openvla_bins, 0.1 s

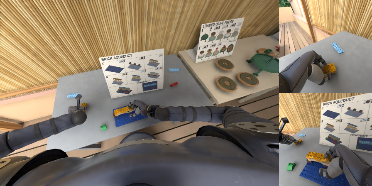R -60 115 593, -67 53 52, -30 -83 47, 24, tips 15 19 124, 16 73 125, 6 43 74, -10 41 64, -22 40 58. L -408 103 663, 1 -2 100, 100 2 -1, 14, tips 15 -26 124, 15 -67 125, 7 -44 69, -10 -40 61, -21 -40 55. Base. Head -8 60. Camera 1387, 0 -50 -87

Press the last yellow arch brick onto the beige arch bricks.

128 128 128 128 128 128 66 128 128 128 128 128 128 128 128 128 128 128 129 128 128 128 128 128 128 128 128 128 0 128 128 128 128 128 128 128 128 127 128 128 127 128 128 128 128 128 128 128 128
